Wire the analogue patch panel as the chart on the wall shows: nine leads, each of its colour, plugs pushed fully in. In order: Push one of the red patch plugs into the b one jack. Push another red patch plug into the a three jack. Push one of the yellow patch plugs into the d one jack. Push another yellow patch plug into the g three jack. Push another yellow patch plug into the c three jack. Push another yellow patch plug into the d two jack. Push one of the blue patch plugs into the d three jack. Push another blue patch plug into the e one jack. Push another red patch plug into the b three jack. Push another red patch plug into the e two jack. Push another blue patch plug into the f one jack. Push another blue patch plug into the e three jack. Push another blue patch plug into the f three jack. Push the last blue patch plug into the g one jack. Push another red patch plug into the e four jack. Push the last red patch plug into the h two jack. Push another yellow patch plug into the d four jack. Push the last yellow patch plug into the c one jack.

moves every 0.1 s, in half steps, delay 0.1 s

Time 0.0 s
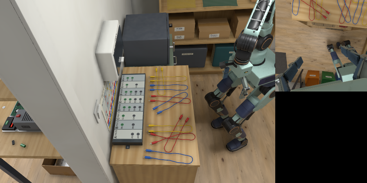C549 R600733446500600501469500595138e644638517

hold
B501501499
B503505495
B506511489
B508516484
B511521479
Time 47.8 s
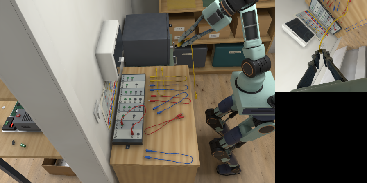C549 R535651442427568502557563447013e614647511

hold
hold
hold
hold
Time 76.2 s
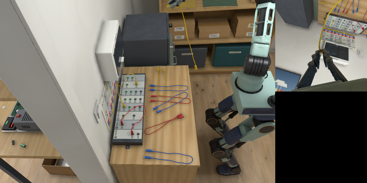C549 R531659531427566515520543412013e652663538

hold
hold
hold
hold
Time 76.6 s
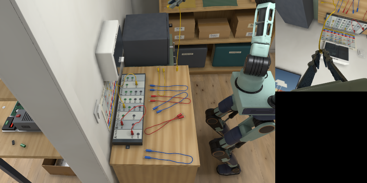C549 R531659531427566515520543412013e652663538

R480530475517490492500
R460562448535478482500
R449578436542476480500
R453582436536476481500e459472475
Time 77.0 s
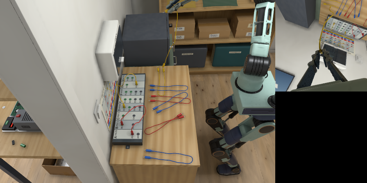C549 R524670522432570520536556426013e646660536

R455584437534476481500
R453586436534476481500
R453586433531476482500
R454586434529476481500
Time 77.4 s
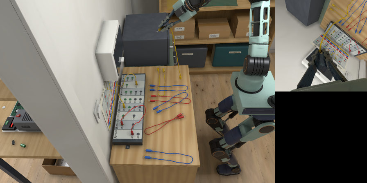C549 R515686510437573526553565446013e634654529

R453584436528476480500
R452584435528476480500
R452586435526476479500
R453586433525476480500
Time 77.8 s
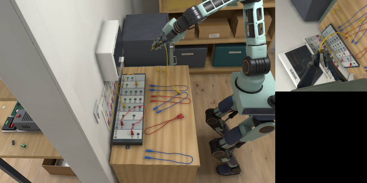C549 R505705497444577532571564471012e617649518

R452584435523474479500
R453584436523474479500
R452586438523476479500e387542472
R452586435521476478500
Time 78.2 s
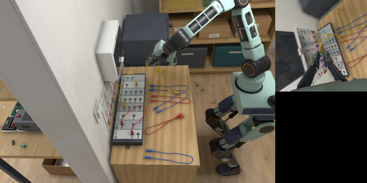C549 R495723483451579537584554496012e595654509

R451586437523476476500
R452586435523474476500
R452586435521472475500
R452586438521472475500
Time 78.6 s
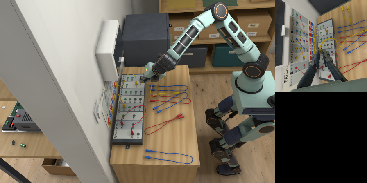C549 R484742469458581542591537520012e572667499

R456584440521472475500
R459578442519474474500e431582434
R463568450518474473500
R470560461515476477500
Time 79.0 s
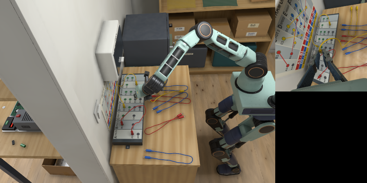C549 R475759456466582546590513542012e556684484

R479548474510482485500
R488536485505490492500
R494520494
hold
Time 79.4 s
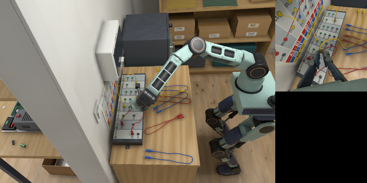C549 R471769451470582549585500552012e552692477

hold
hold
hold
hold
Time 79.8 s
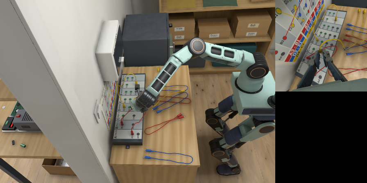C549 R471769451470582548585500552012e553692477

hold
hold
hold
hold
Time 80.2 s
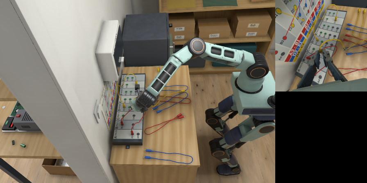C549 R471769451470582548585500552012e553692477

hold
hold
hold
hold
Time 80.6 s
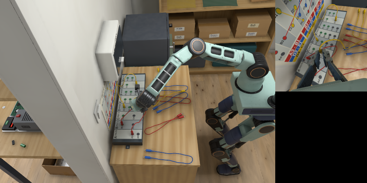C549 R471769451470582548585500552012e553692477

hold
hold
hold
hold
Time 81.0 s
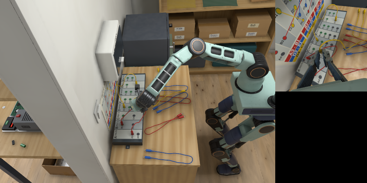C549 R471769451470582548585500552012e553692477

hold
hold
hold
hold
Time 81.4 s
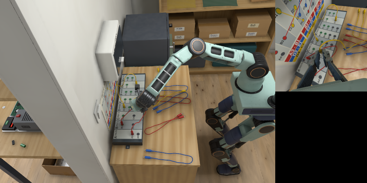C549 R471769451470582548585500552012e553692477

R500504500502500501500
R500512500
R500526500
R500540500
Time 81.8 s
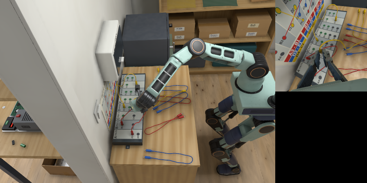C549 R471772451470582549585500552012e552693477

R500550500
R500554500
R500556500
R500554500
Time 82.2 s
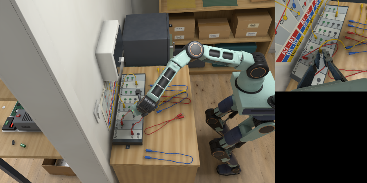C549 R471781452470582549585500552012e550698476

R497540501
R496522507
R490508515
R486502522
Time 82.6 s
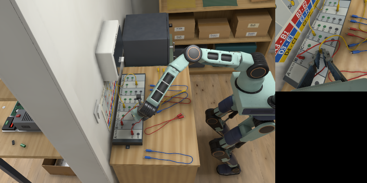C549 R470789453470582549585500552012e549701477

R490500515
hold
hold
R501504498
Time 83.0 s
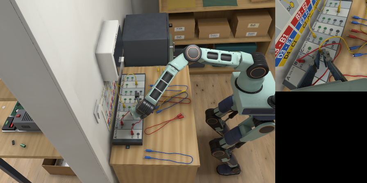C549 R468789455470582549585500552012e549702478

R503510499
R503514499
R501516498
R501520498
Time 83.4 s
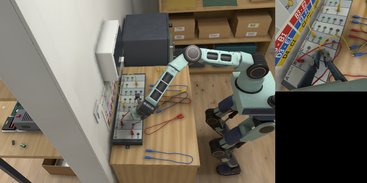C549 R468791455469582549585501552012e549703477

R502526497
R502528497499498497500
R503530495
R503530495
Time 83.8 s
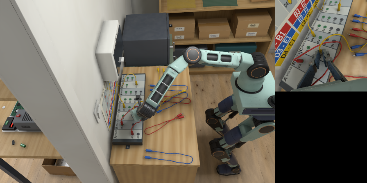C549 R469793455468580550585500553012e548704476

hold
R503518499
R502510501496500495500e498506513
R502508501
